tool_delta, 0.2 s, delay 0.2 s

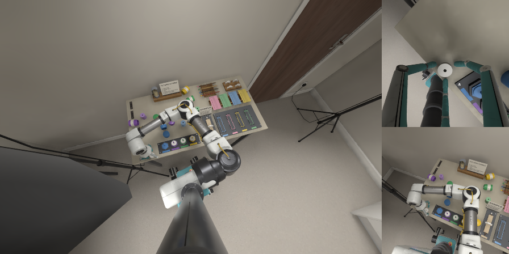R -303 1002 152, 0 100 0, 80 0 61, 54, tips 0 -34 200, 29 16 200, -28 17 199. Camera 1016, 0 93 36, 100 0 0

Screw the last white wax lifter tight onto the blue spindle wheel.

R500500501500500500491t500506500i495498500m504497500
